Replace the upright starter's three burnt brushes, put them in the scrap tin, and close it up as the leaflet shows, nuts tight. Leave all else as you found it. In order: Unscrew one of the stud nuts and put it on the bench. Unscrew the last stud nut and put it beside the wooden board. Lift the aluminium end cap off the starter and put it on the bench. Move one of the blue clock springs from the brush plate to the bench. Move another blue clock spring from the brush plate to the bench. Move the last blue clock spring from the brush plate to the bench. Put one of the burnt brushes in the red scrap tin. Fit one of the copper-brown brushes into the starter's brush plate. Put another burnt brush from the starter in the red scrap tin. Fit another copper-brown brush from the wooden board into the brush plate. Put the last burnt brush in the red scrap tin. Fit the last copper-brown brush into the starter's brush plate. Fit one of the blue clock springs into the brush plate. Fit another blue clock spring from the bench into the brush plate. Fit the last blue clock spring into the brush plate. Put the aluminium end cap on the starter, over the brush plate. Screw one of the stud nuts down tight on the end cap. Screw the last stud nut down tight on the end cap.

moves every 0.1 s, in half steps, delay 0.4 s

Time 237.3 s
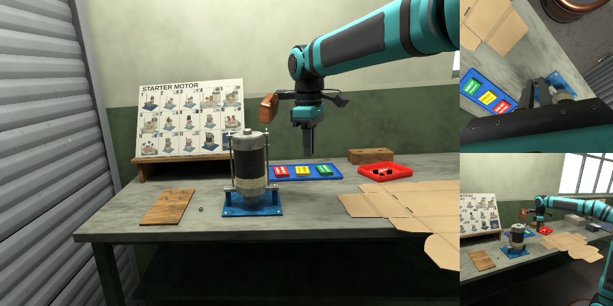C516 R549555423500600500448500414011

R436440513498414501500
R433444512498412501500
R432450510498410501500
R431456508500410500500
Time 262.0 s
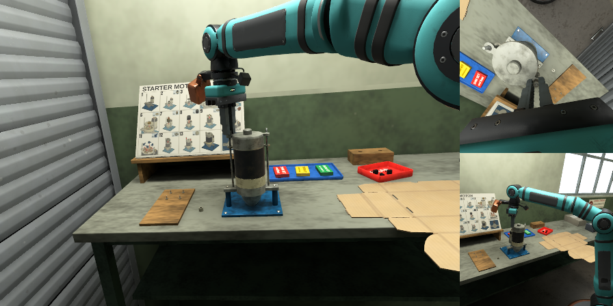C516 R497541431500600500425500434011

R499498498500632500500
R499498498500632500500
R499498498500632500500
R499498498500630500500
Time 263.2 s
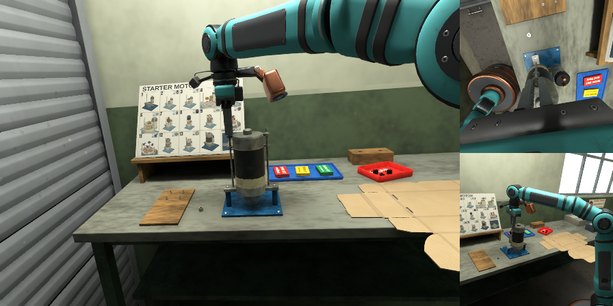C516 R498541431500600500515500599011

hold
hold
R501498497500500500500
hold
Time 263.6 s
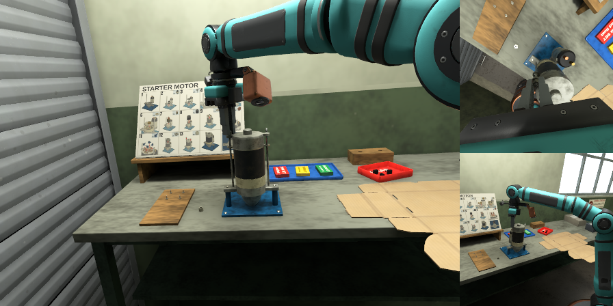C516 R498541431501600500573499568011

hold
hold
hold
R501498497500500500500
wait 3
R501498497501458502513
R499498498499418503500
R502496499498384501500
R502496499500376500500
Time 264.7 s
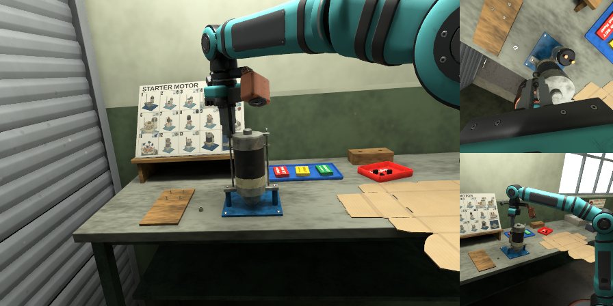C516 R498541431501600500574499567011

R502498499502370499500
R501498497502368499500
R501498497500368500500
R502498499500368500500
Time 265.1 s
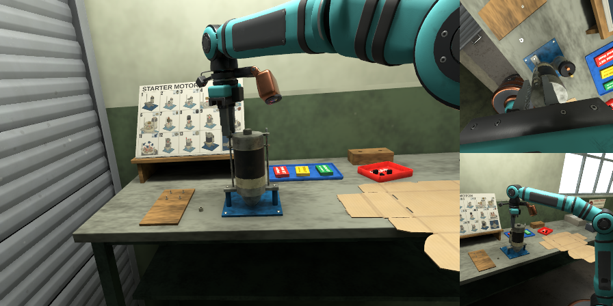C516 R497541431500600499524501597024

R502498499500370500500
R502498499501368502500
R501498497501368502500
R501498497501368502500
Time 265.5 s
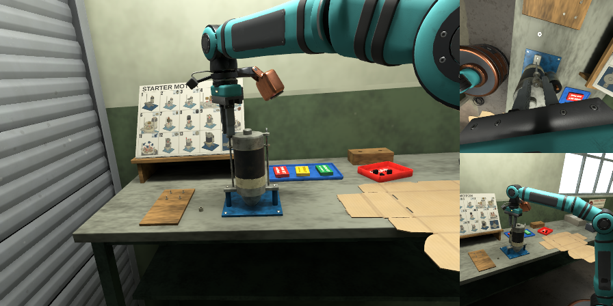C516 R497541431500600499446501584024

R501496497500370500500
R502496499500370500500
R502496499501368502500
R502498499501368502500
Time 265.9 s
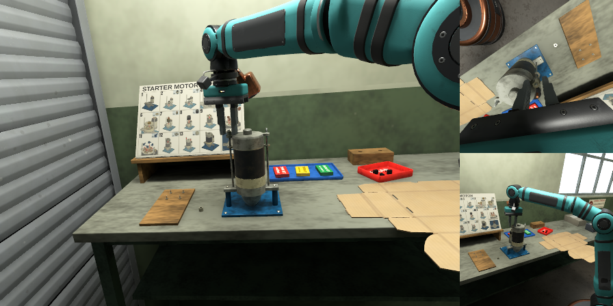C516 R497542431500600500402500518024

R502498499501368502500
R502498499500370500500
R502498499500368500500
R501498497500368500500
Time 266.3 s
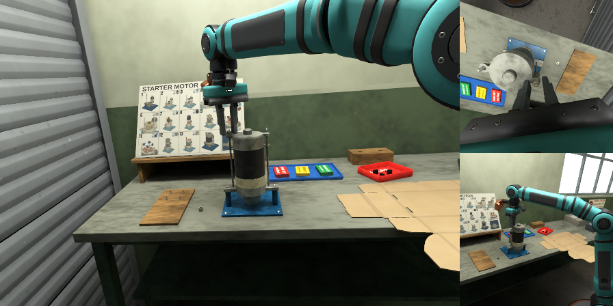C516 R497541431500600500414500450024

R501498497500368500500
R501496497498370501500
R502496499498370501500
R502496499498368501500
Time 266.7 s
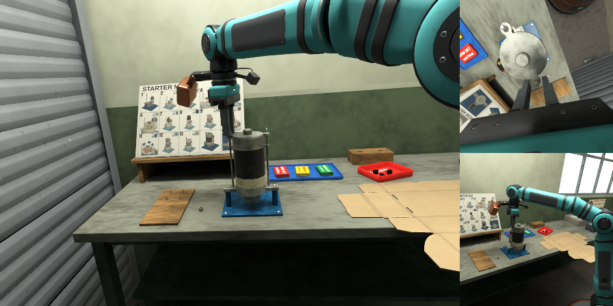C516 R497541431500600500477500403024

R502498499500368500500
R502498499500368500500
R502498499500402500476
R502498499500484500500
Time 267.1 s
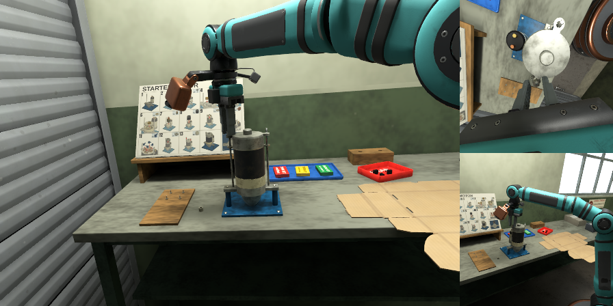C516 R497541431500600500555500417024

R501498497500568500500
R501498497500618500500
R501498497500632500500
R501498497500632500500
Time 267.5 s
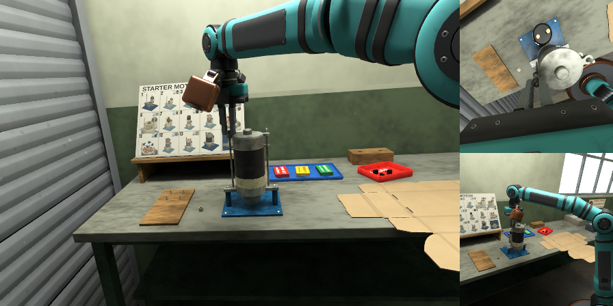C516 R498541431500600500596500471011

R499498498500630500500
R499498498500630500500
R499498498500630500500
R499498498500630500500
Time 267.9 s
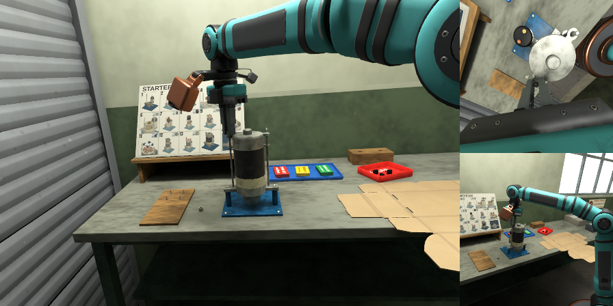C516 R498541431500600500550500414011

R499498498502630499500
R499498498502630499500
R499498498502630499500
R499498498500630500500
